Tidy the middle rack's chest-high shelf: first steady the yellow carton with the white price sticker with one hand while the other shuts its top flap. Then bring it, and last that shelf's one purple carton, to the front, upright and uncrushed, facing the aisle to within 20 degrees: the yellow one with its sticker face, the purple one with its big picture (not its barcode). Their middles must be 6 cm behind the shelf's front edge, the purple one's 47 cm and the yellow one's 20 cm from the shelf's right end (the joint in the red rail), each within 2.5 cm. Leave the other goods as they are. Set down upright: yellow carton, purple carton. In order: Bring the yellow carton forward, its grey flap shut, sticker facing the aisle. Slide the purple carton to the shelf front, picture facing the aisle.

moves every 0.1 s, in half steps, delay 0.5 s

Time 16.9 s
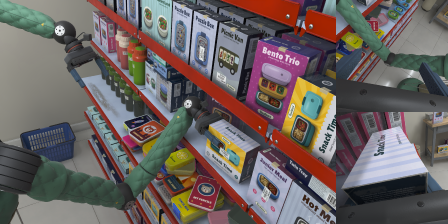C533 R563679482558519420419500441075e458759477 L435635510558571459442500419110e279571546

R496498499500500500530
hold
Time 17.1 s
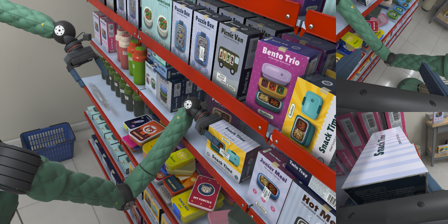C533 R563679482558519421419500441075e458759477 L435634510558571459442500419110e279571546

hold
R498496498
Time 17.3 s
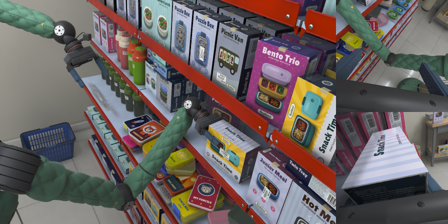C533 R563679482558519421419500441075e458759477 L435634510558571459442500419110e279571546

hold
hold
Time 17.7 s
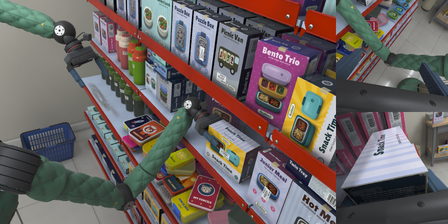C533 R563680482558519421419500441105e458759477 L435634510558571459442500419110e279571546

R483494515
R473492531
R464490547
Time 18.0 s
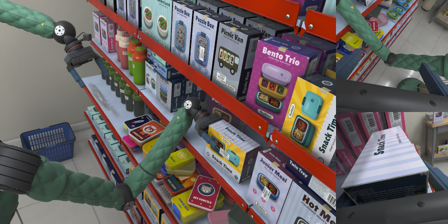C533 R563679482558519420419500441105e458759477 L435634510558571459442500419110e279571546

R454488559502498500500
R449486564500494500503
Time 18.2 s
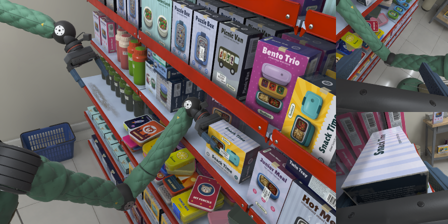C533 R563679482558519420419500441105e458759477 L435634510558571459442500419110e279571546

R450482560500482500500
R453478555500470498504
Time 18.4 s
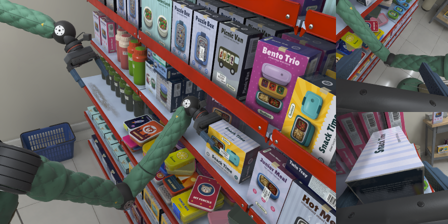C533 R560679485558519421419500441105e457759479 L435634510558571459442500419110e279571546

R458474546500456498500e464522501
R461470542500446498500e464526490
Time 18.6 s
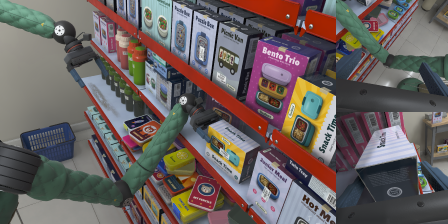C533 R556678492558519421419500441105e454758483 L435634510558571459442500419110e279571546

R463468541500438498500e465528488
R470468538500438498500e471524487
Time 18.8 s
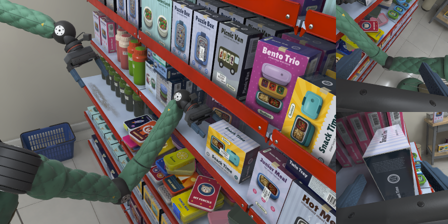C533 R551677498562519424423500437108e451758486 L435634510557571459442500419110e279571546

R482470536498436500500e483520483
R496472533498436500500e498514478
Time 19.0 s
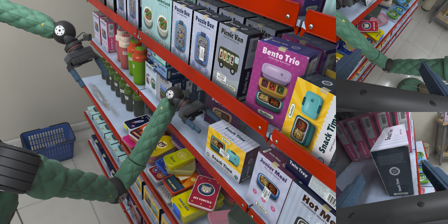C533 R547675504573518434433500426109e447760486 L435634510557571459442500419110e279571546

R514476530500434500500e515510473
R527478526500434502500e533504470
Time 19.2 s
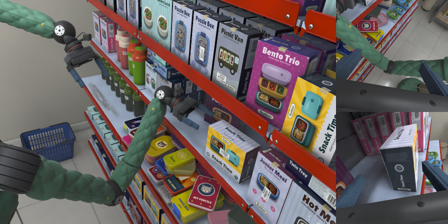C533 R543672508586518452451500413109e443763485 L435634510558571459442500419110e279570546

R533478522500436502500e546498463
R535478522500436502500
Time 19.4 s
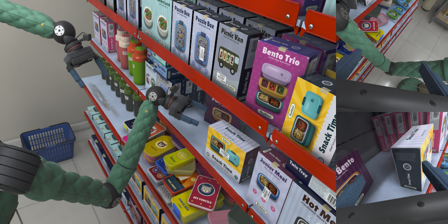C533 R541669512594518472471500404109e441765483 L435634510558571459442500419110e279571546

R532480520500436502500
R530478519498436502500
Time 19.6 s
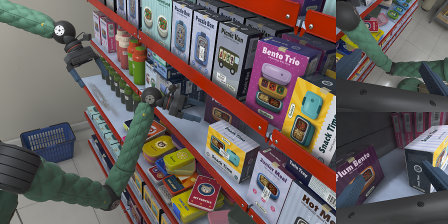C533 R542667516598518495495500400109e442767480 L435635510558571459442500419110e280571546

R528480517498440502500
R523482512500450502500
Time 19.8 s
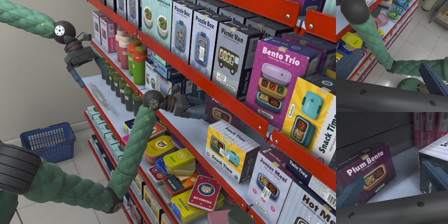C533 R546665519597519517518500402109e447766477 L435634510558571459442500419110e280571546

R516486507500464502500
R509488504500476500500
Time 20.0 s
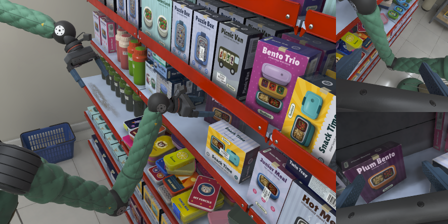C533 R549663521590519538539500408109e453765473 L435634510558571459442500419110e279571546

R502492502500488500500
hold
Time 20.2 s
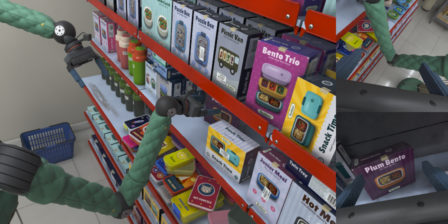C533 R552661523580520557558499419109e460763469 L435634510558571459442500419110e279571546

hold
hold
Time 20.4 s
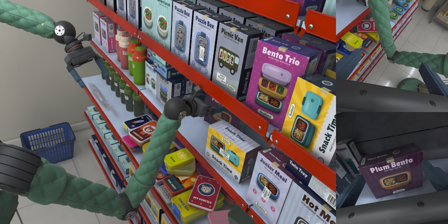C533 R554660524571521568569500428109e464761466 L435634510558571459442500419110e279571546

R505498505
R515498516
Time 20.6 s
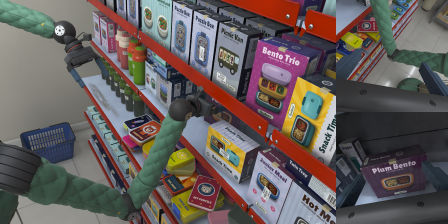C533 R555660525567521571573500431109e466760465 L435634510558571459442500419110e279571546

R530498529498500502500
R540498541
R551500554498500502500
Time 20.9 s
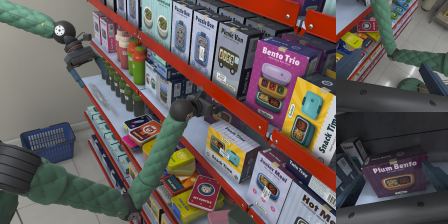C533 R555660525567521571573500432109e466760465 L435634510558571459442500419110e279571546

R556500561498500502500
R556500561
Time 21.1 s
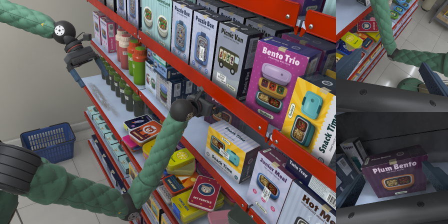C533 R556660526567521571573500431109e466759466 L435634510558571459442500419110e279571546

R553500555
R550500552
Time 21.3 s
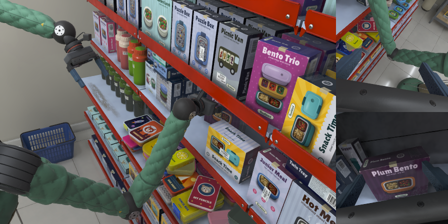C533 R559660530567522571573500432109e468757467 L435634510558571459442500419110e279571546

R543500547500500500500e509472529
R533504537
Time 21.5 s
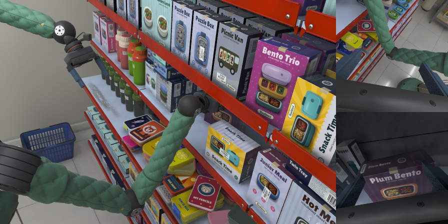C533 R565661536567523571573500432109e471754470 L435634510558571459442500419110e279571546

R521504527
R510506512
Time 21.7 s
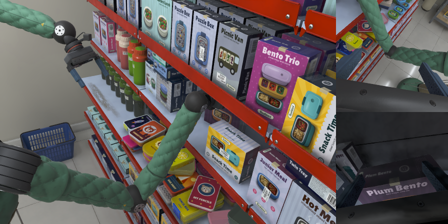C533 R572661543566524571573500432109e473751472 L435635510558571459442500419110e279571546

R502506502
R497504496
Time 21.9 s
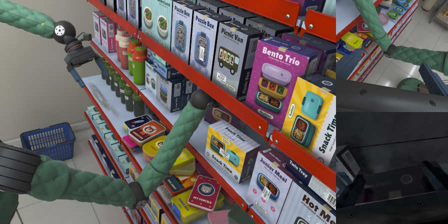C533 R577662548566524571573500432109e474748474 L435634510558571459442500419110e279571546

R495502497
hold
